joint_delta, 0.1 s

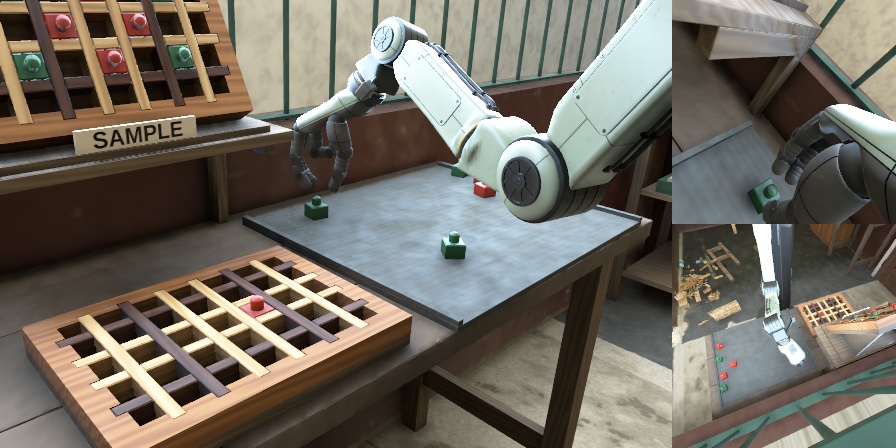R joints -21 28 89 20 -86 -30, 640 308 80, -2 0 -100, 57 82 -1, 29, tips 19 32 149, 30 80 150, 8 80 149, -14 48 80. Torso joints 578. Base. Camera -332 433 393, 92 -14 -37, -15 -99 3

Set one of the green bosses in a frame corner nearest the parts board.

R497501486498519497501t500500500r500500499
